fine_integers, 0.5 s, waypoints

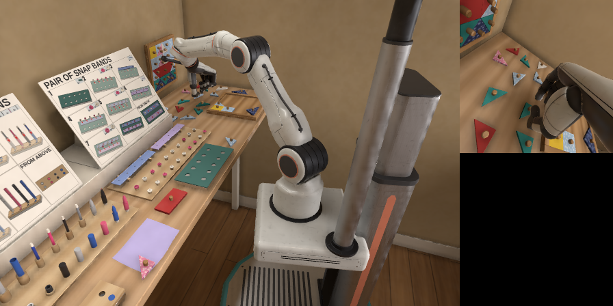R 494 -605 52, -3 -4 -100, -33 -94 5, 4, tips 24 48 154, 25 86 157, 9 61 105, -14 57 94, -30 55 84. Base. Camera 179 801 640, 10 -84 -54, -99 -12 0
49373,-60455,5232,30545,-5161,-316,428,2438,4803,15435,2526,8608,15664,905,6114,10474,-1376,5702,9374,-3014,5545,8449,0,0,0

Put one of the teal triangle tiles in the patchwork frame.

57982,-62524,4276,30894,-1242,-59,408,2445,4811,15434,2461,8516,15653,899,6136,10528,-1383,5682,9391,-2979,5534,8469,-1,1,0
